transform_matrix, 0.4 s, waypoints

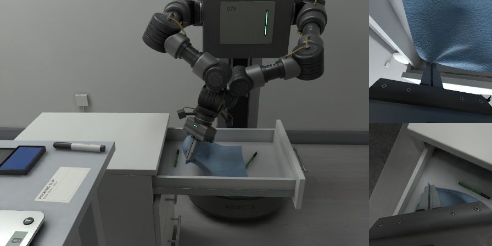R 584 -211 96, 27 -33 -90, -78 -62 0, 2. L 396 -220 95, -20 -61 -77, 95 -30 0, 2. Camera 1571 -152 708, -89 -7 -44, -6 100 -2
right matrix: 0.561 -0.784 0.266 0.584 -0.710 -0.621 -0.333 -0.211 0.426 -0.002 -0.905 0.096; gripper: 0.002
left matrix: 0.232 0.952 -0.197 0.396 0.731 -0.305 -0.611 -0.220 -0.642 -0.002 -0.767 0.095; gripper: 0.002

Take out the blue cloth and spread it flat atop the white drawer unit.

right matrix: 0.453 -0.862 0.226 0.558 -0.772 -0.506 -0.383 -0.290 0.445 -0.001 -0.896 0.168
left matrix: 0.210 0.951 -0.225 0.373 0.653 -0.308 -0.692 -0.270 -0.728 -0.002 -0.686 0.165; gripper: 0.001
